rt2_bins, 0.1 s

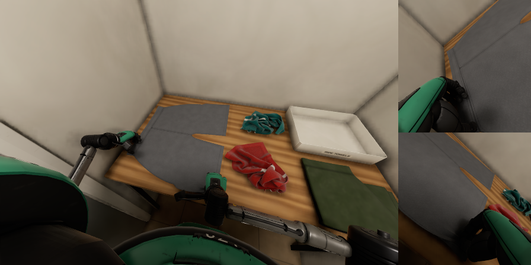R 305 30 16, -2 0 -100, 99 11 -2, 0, tips 14 48 121, 18 59 125, 4 57 124, -12 54 122, -28 56 109. L 417 442 26, 4 1 -100, -100 -6 -4, 48, tips 15 -15 124, 21 -78 125, 4 -78 125, -12 -78 122, -28 -80 109. Base. Head 14 46. Camera 124 20 586, 63 17 -76, 25 -97 -2

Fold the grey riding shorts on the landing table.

0 128 128 128 128 128 128 255 128 128 128 128 128 128 128 128 128 128 128 128 128 128 128 128 128 127 129 127 128 129 128 128 128 128 128 128 128 128 128 128 128 128 128 128 128 128 128 128 128 128
